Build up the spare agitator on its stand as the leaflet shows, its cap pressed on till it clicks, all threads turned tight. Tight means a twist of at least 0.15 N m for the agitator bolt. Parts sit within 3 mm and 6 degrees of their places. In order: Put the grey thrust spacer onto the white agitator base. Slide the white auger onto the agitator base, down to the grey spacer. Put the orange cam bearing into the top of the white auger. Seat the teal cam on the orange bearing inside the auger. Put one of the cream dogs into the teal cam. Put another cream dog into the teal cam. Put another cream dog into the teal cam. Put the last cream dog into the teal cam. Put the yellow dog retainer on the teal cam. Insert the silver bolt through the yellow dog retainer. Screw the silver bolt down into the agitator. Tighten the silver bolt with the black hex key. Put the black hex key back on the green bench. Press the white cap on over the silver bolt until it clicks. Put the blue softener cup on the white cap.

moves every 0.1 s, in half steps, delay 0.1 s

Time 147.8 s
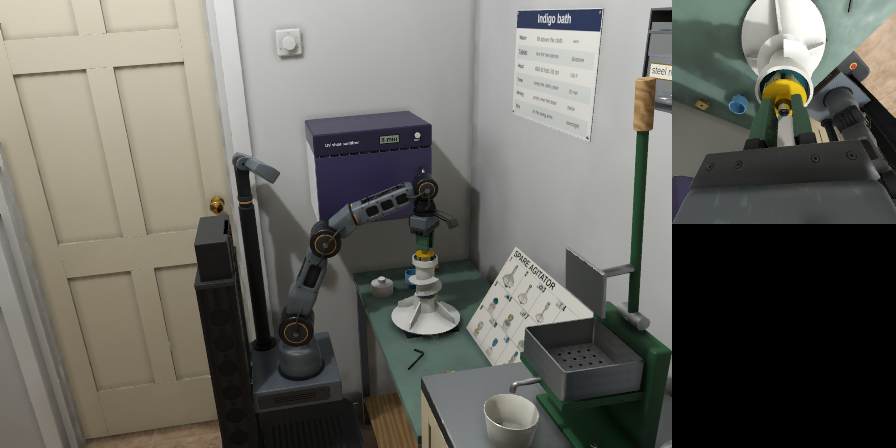C521 R554672641500600501452501412020e478658640

R500500500500450500500
R500500500500478500500
hold
hold
R500500500500500500480
hold
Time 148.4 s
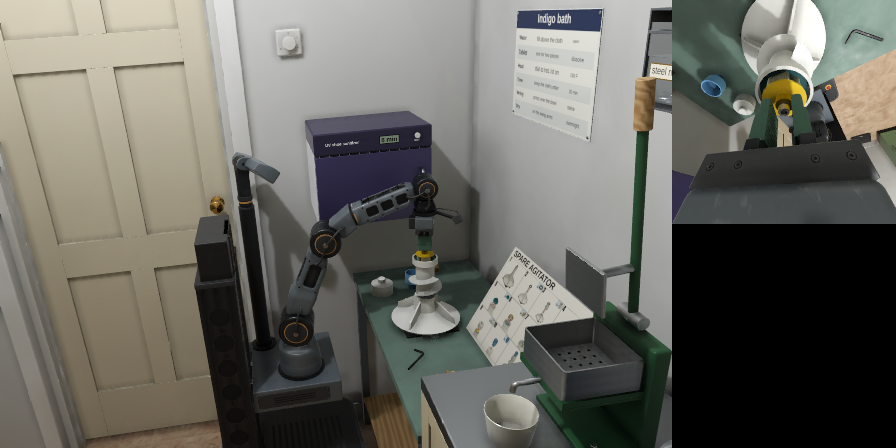C521 R554672641500600501481501402020e478658640

hold
hold
hold
hold
R500500500500508500500
R500500500500546500500
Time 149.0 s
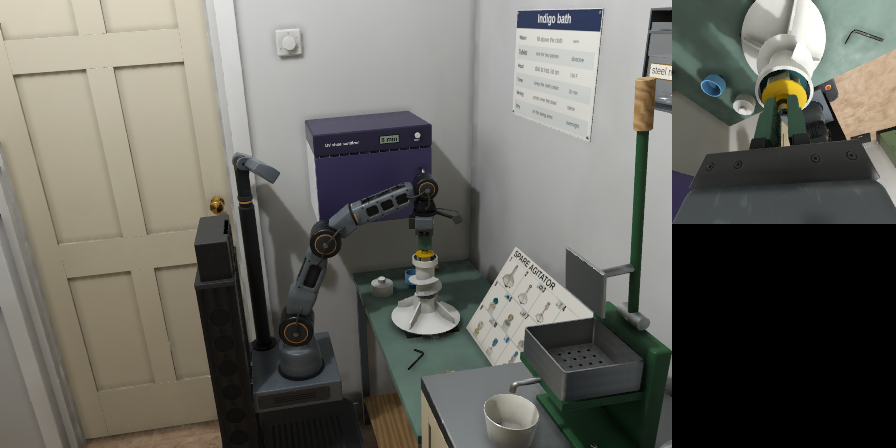C521 R554672641500600501481501402012e478658640

R500500500500586500500
R500500500500606500500
R500500500499610498500
R500500500499610498500
R500500500500610500500
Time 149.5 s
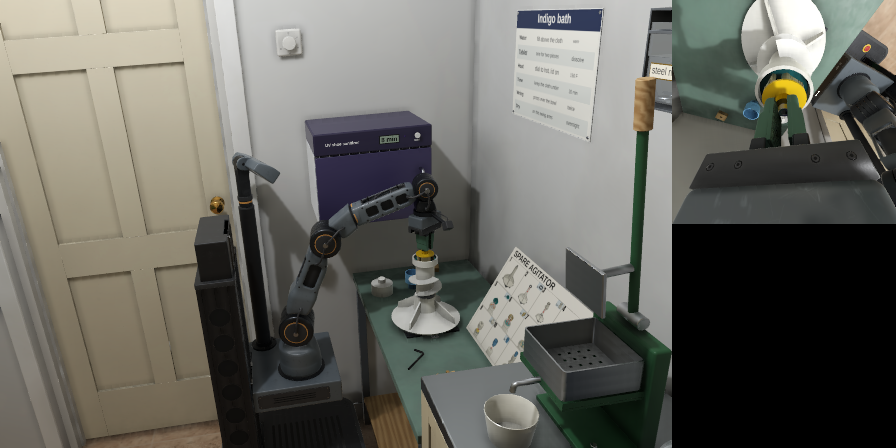C521 R554672641500600501421501439012e478658640

R500500500500612500500
R500500500500612500500
R500500500500610500500
R500500500500610500500
R500500500500610500500
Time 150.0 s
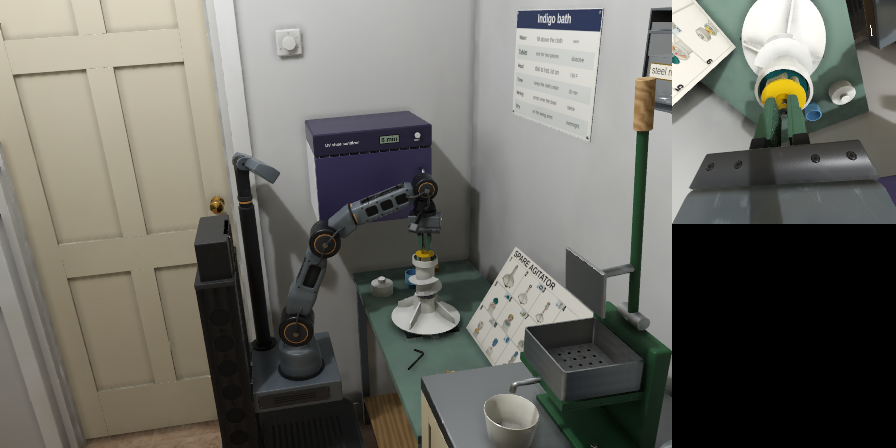C521 R554672641500600501406500534012e477658640

R500500500500610500500
R500500500500612500500
R500500500500612500500
R500500500500610500500
R502500499500610500500
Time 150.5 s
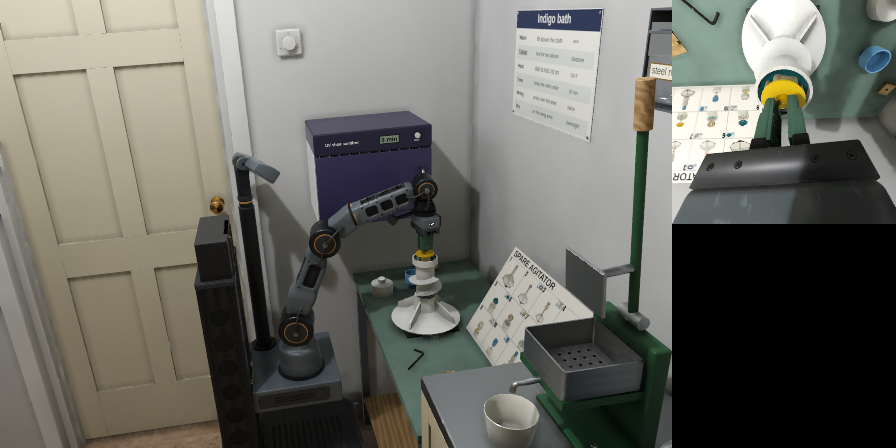C521 R554672641500600501480499598012e477658640

R502500499500610500500
R502500499500612500500
R502500499499612498500
R500500500499610498500
R500500500500610500500
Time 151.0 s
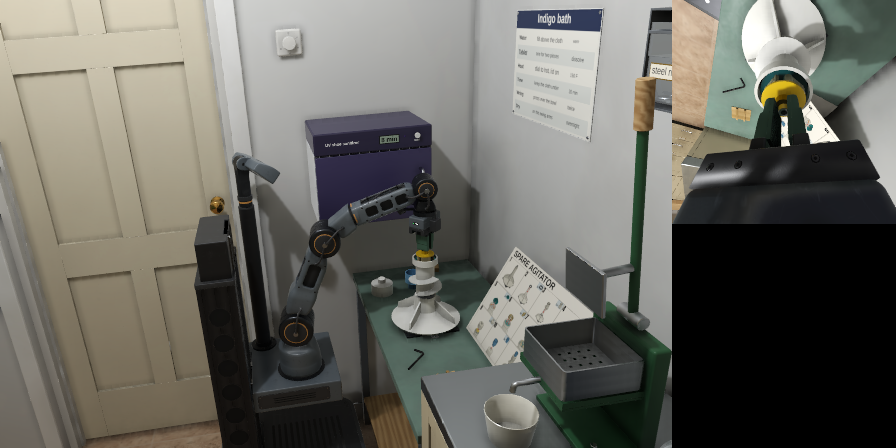C521 R554672641501600501572499569012e477658640

R500500500500610500500
R500500500500610500500
R502500499500612500500
R500500500500612500500
R500500500500610500500
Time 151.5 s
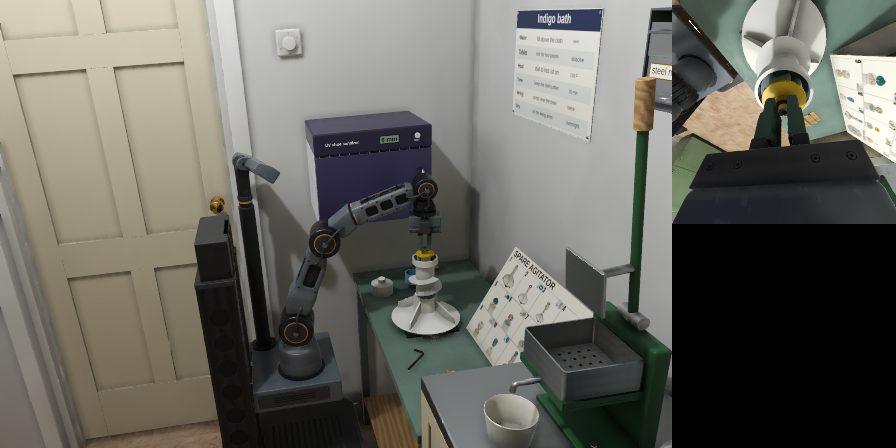C521 R554672641500600500597500476012e477658640

R500500500500610500500
R500500500500606500500
R500500500500588500500
R500500500500564500500
R500500500500536500500
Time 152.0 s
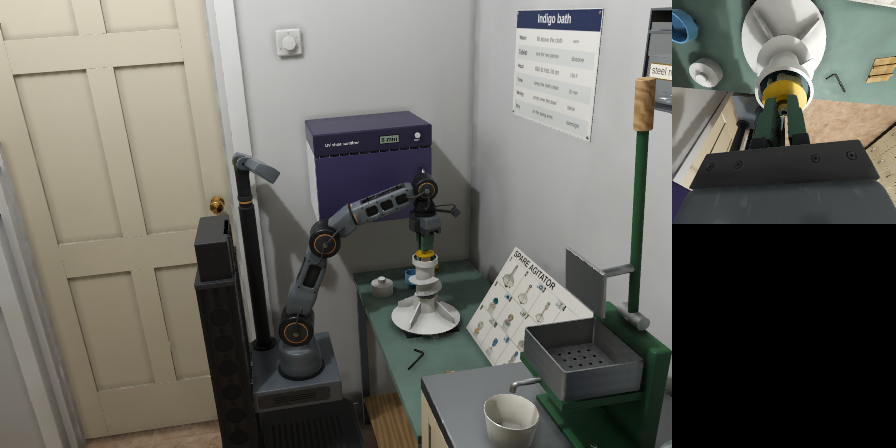C521 R554672641500600501537501407012e477658640

hold
hold
hold
R500500500500500500510
R500500500500500500508
hold
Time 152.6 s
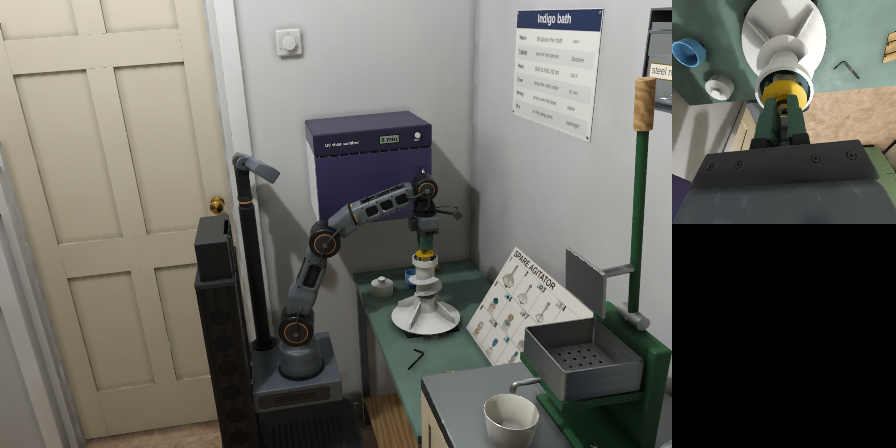C521 R554672641500600501522501402012e477658640

hold
hold
hold
R500500500500476500500
R500500500500432500500
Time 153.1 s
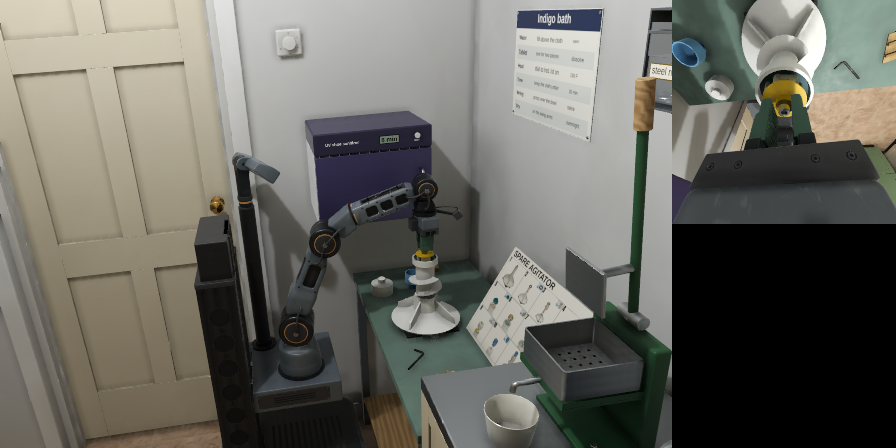C521 R554672641500600501524501403020e477658640

R500500500500402500500
R500500500500390500500
R500500500500390500500
R500500500500390500500
R500500500500390500500
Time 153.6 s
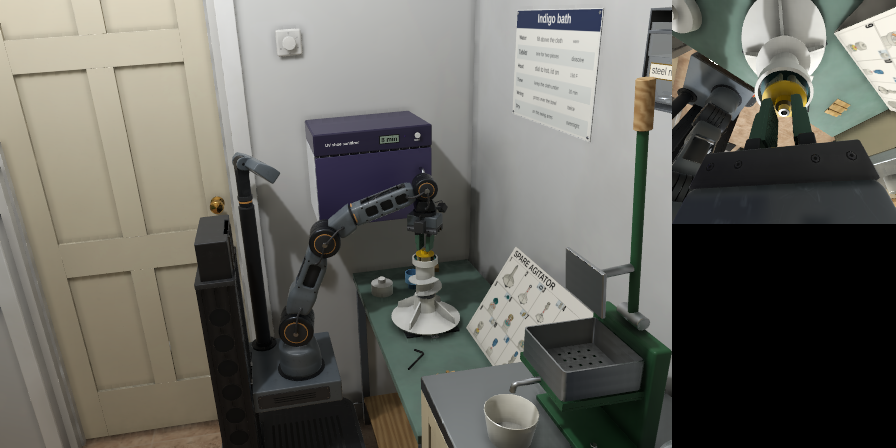C521 R554672641500600500591500458020e477658640

R502500499500388500500
R502500499500388500500
R500500500500390500500
R500500500500390500500
R500500500500390500500
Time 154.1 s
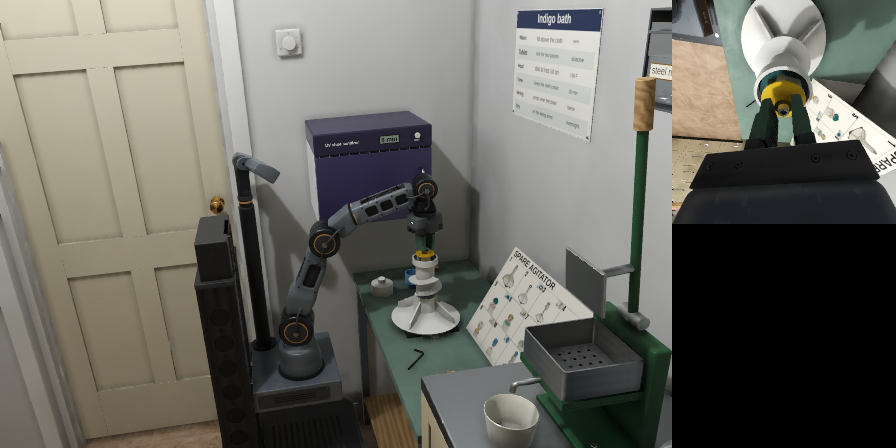C521 R554672641501600500584499555020e477658640

R500500500500388500500
R500500500500388500500
R500500500500390500500
R500500500500390500500
R500498500500390500500
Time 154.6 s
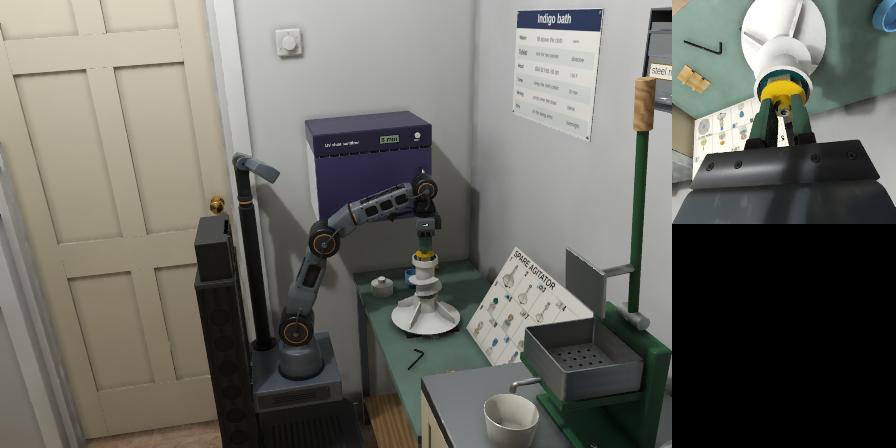C521 R554672641501600501498499600020e477658640

R500498500500390500500
R500500500500390500500
R499502498500388500500
R500500500500388500500
R500500500500390500500
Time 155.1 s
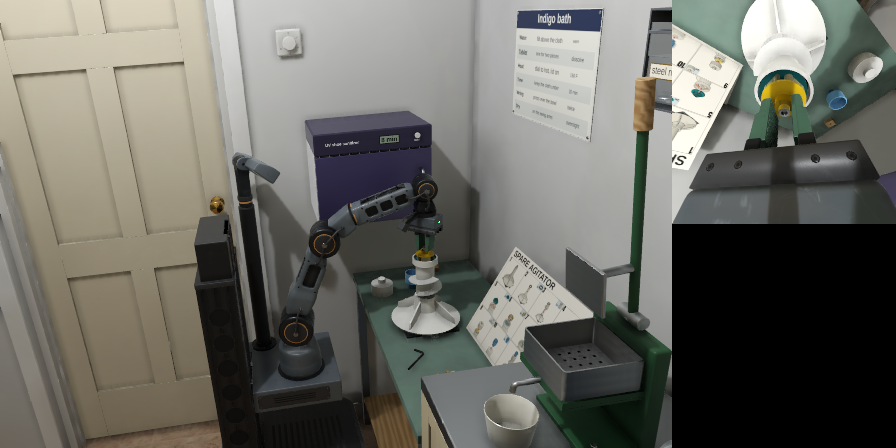C521 R554672641500600501414500551020e477658640

R500500500500390500500
R500500500500390500500
R500500500499390498500
R500500500499388498500
R500500500500388500500
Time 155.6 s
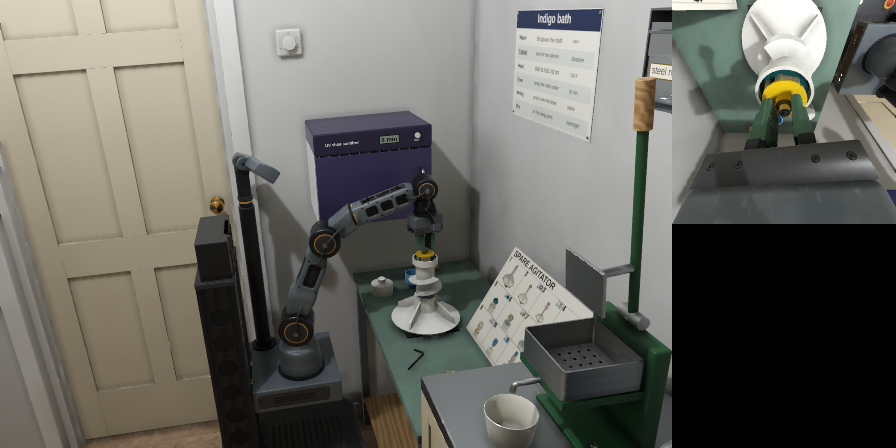C521 R554672641500600501411501454020e477658640

R500500500500390500500
R500500500500402500500
R499498498500422500500
R500500500500450500500
R500500500500478500500
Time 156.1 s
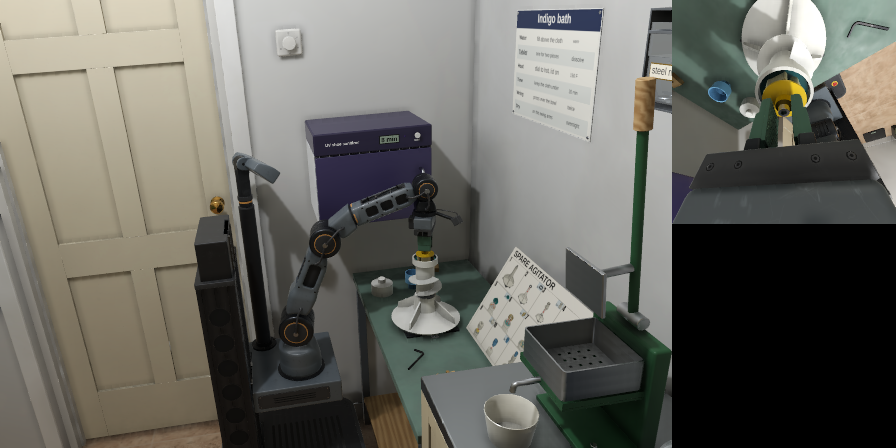C521 R554672641500600501476501403020e477658640

hold
hold
hold
R500500500500500500480
hold
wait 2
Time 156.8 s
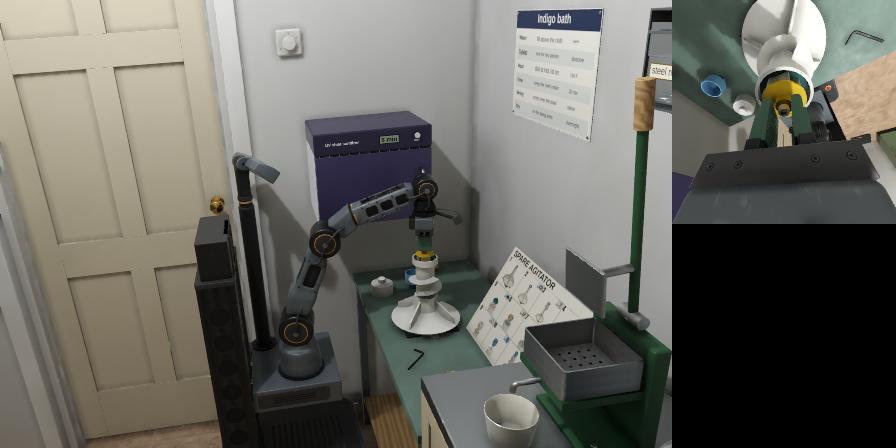C521 R554672641500600501481501402015e477658640

hold
hold
R500500500500526500500
R500500500500568500500
R500500500500598500500
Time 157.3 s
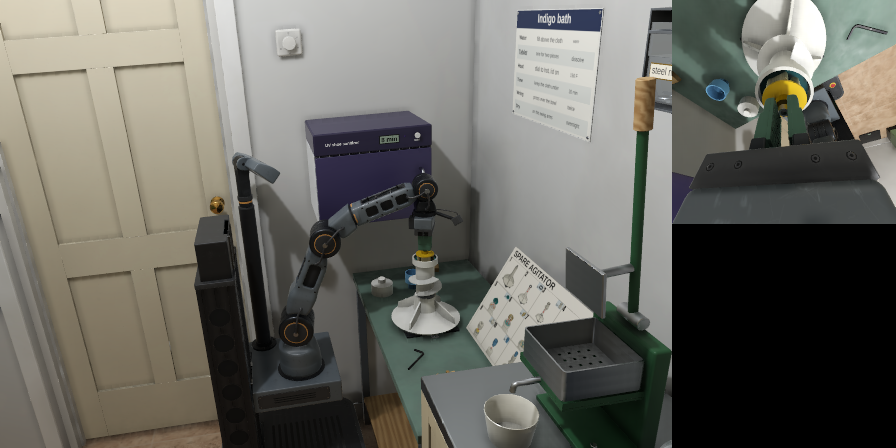C521 R554672641500600501468501405012e477658640

R500500500500608500500
R500500500500610500500
R500500500500612500500
R500500500500612500500
R500500500500610500500
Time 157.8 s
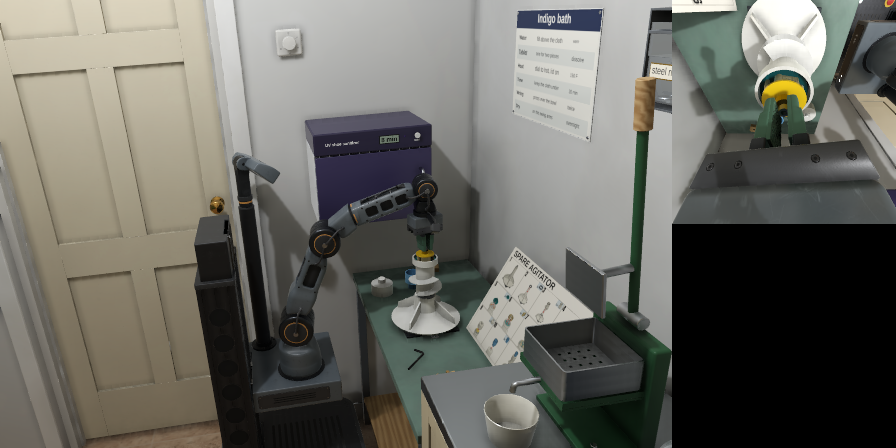C521 R554672641500600501403501475012e477658640

R500500500500610500500
R500500500500610500500
R500500500500612500500
R500500500500612500500
R500500500500610500500
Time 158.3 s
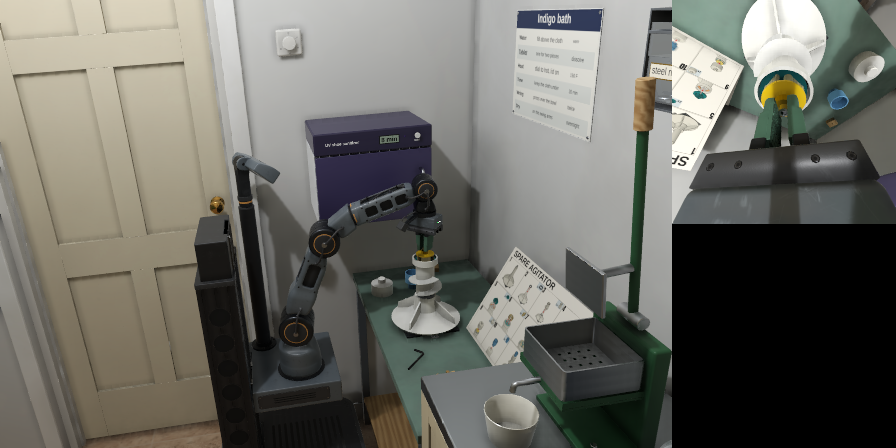C521 R554672641501600501427500569012e477658640

R502500499500610500500
R502500499500610500500
R502500499500612500500
R502500499500612500500
R502500499500610500500
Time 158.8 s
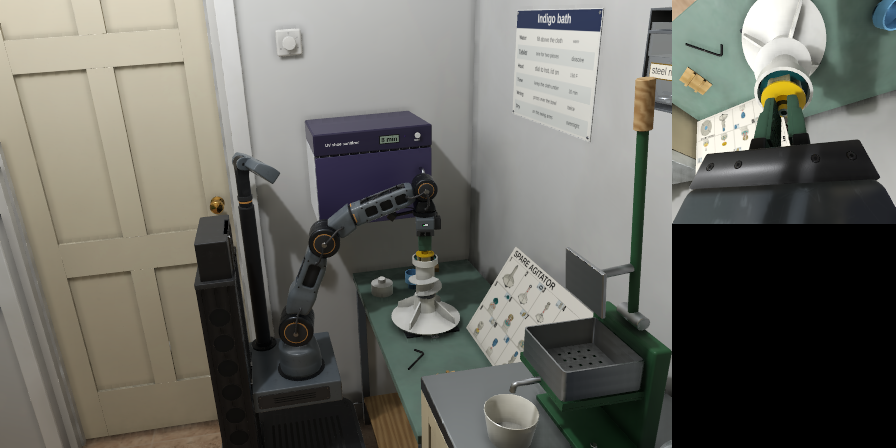C521 R554672641501600501520499598012e477658640

R502500499500610500500
R502500499500612500500
R502500499500612500500
R502500499500610500500
R502500499500610500500
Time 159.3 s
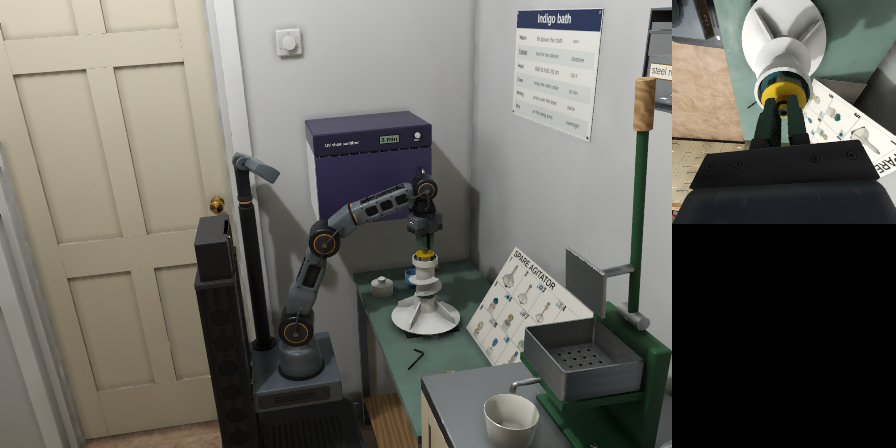C521 R554672641500600501594499535012e477658640

R502500499500610500500
R502500499500610500500
R502500499500610500500
R502500499500612500500
R500500500500612500500
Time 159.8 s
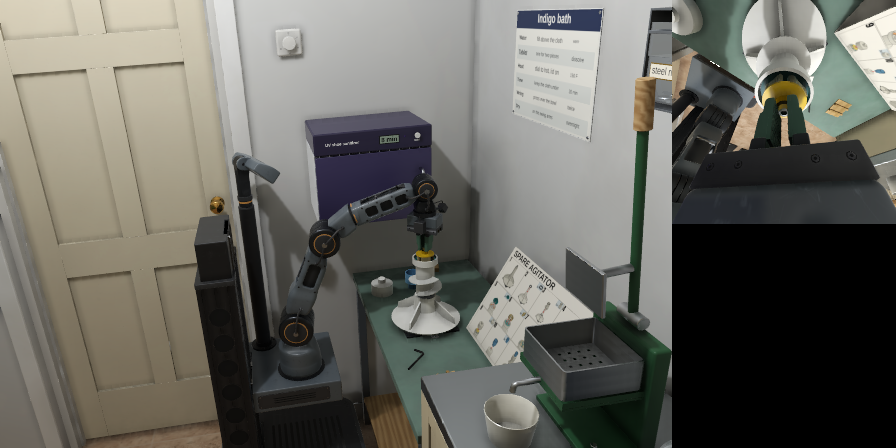C521 R554673641500600501580500440012e477658640

R500500500500598500500
R500500500498576501500
R500500500500550500500
R500500500500524500500
hold
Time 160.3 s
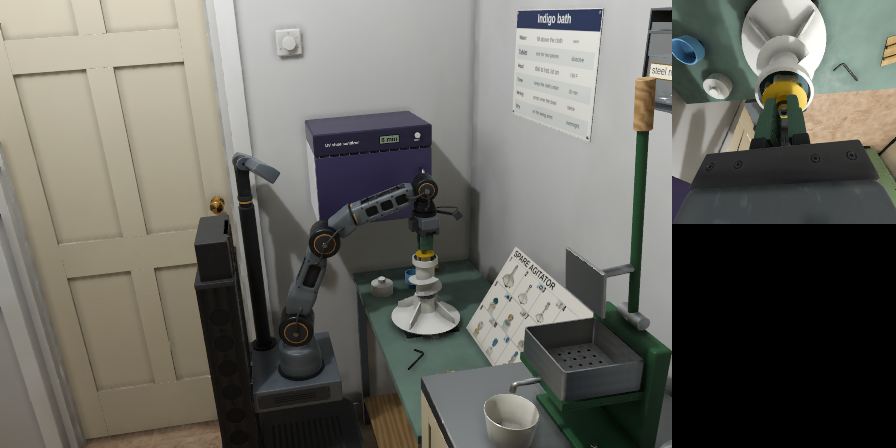C521 R554673641500600501523501403012e477658640

hold
R500500500500498500510
R500500500500498500508
hold
hold
R500500500500494500500
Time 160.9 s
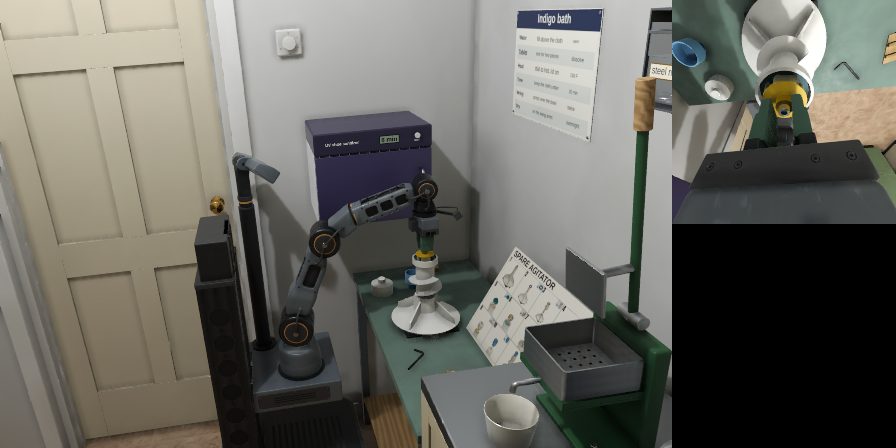C521 R554673641500600501522501403022e477658640

R500500500500456500500
R500500500500414500500
R499500498500394500500
R499500498500390500500
R500500500500390500500
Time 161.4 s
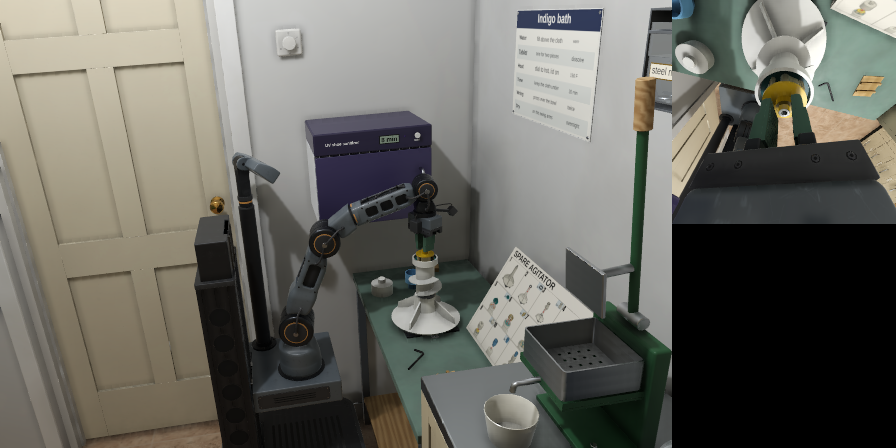C521 R554673641500600501567500426020e477658640

R503500500500388500500
R502500499500388500500
R500500500500390500500
R498500501500390500500
R500500500500390500500
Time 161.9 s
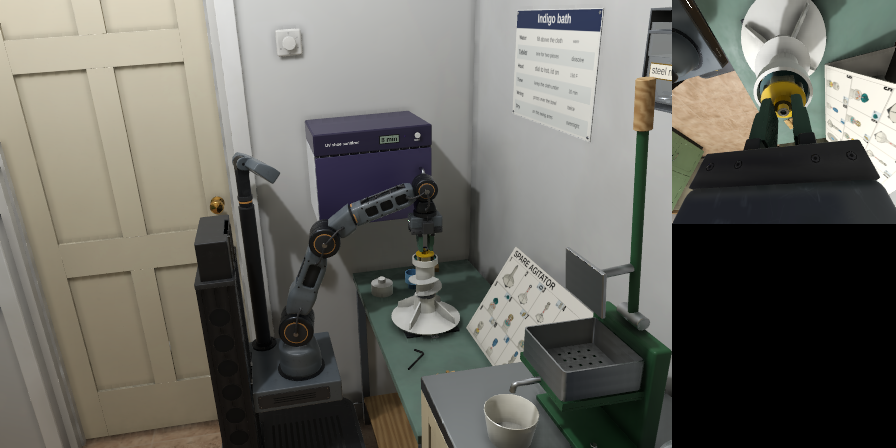C521 R554673641501600501598499518020e477658640

R500500500500390500500
R500500500500388500500
R500500500500388500500
R500500500500390500500
R500500500500390500500
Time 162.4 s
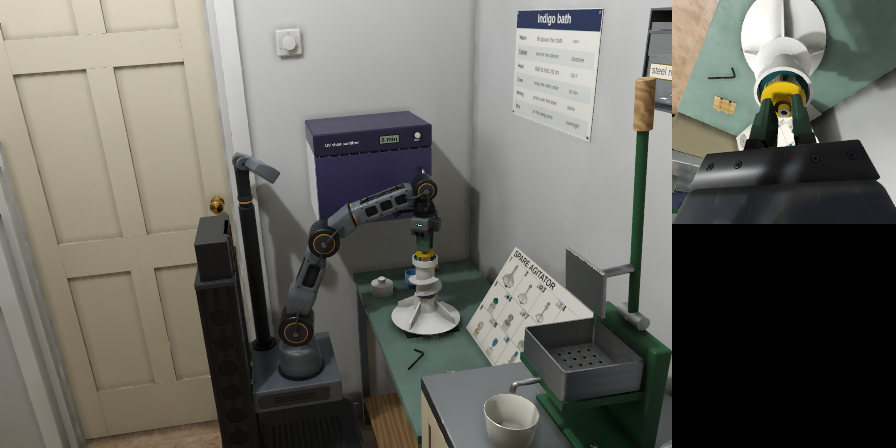C521 R554673641501600501537499593020e477658640

R500500500500390500500
R500500500500390500500
R500500500500390500500
R500500500500388500500
R500500500500388500500
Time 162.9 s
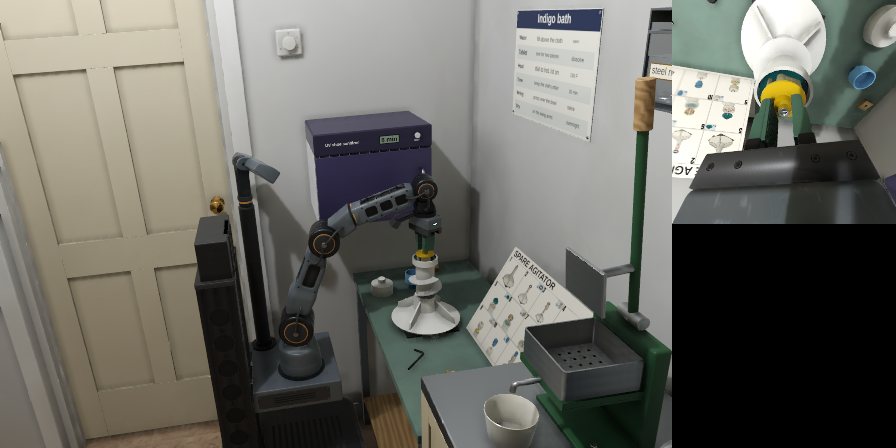C521 R554673641501600501441499581020e477658640

R500500500500390500500
R500500500500390500500
R500500500500390500500
R500500500499390498500
R500498500499390498500
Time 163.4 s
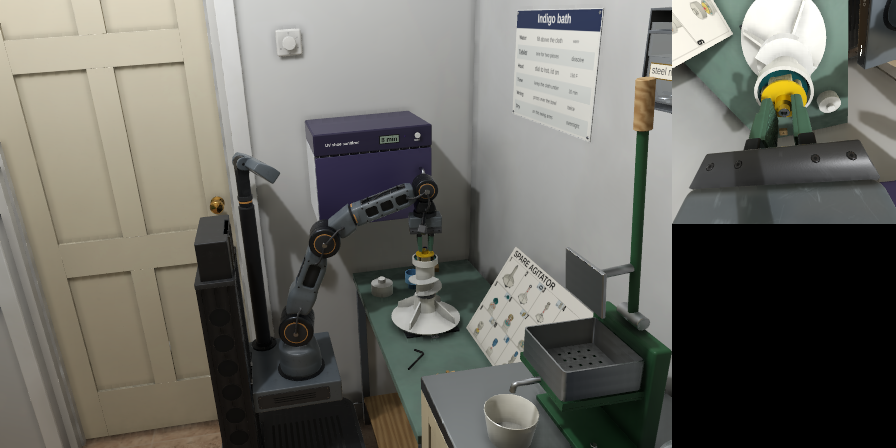C521 R554673641500600501400500493020e477658640

R500498500500388500500
R502500499500388500500
R500500500500394500500
R499500498500412500500
R500500500500436500500
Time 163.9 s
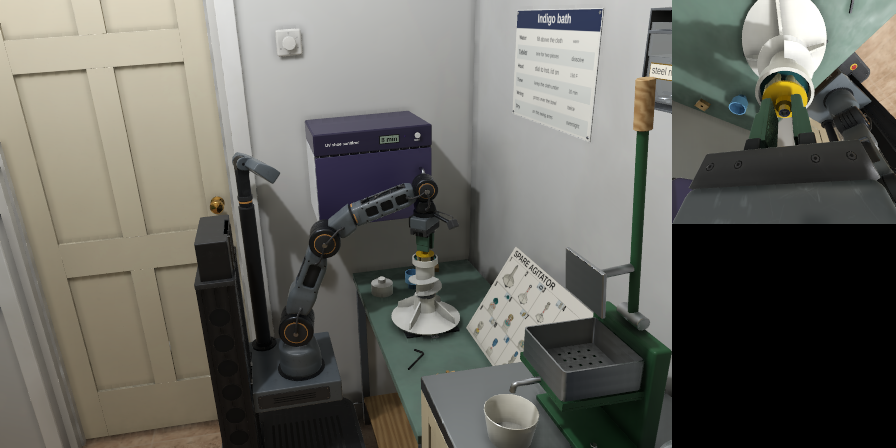C521 R554673641500600501452501412020e477658640

R500500500500466500500
R500500500500488500500
hold
hold
R500500500500500500480
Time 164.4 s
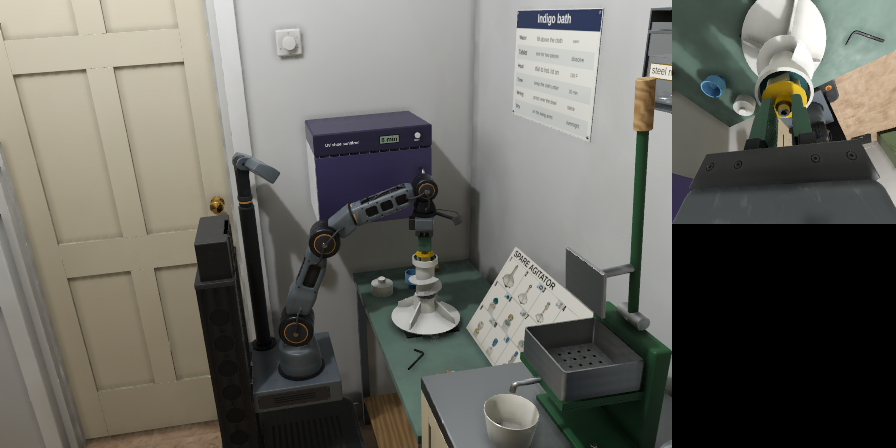C521 R554673641500600501481501402020e477658640

hold
hold
hold
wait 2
R500500500500508500500
R500500500500546500500
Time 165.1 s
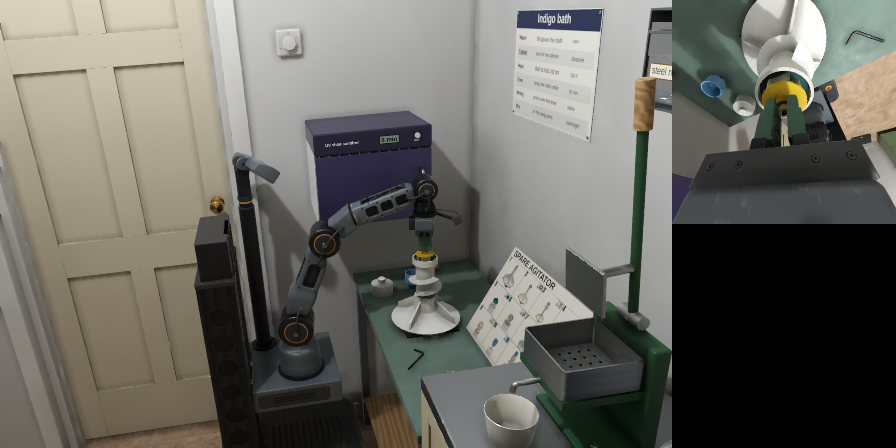C521 R554673641500600501480501402011e477658640

R500500500500586500500
R500500500500606500500
R500500500500610500500
R500500500500610500500
R500500500500610500500
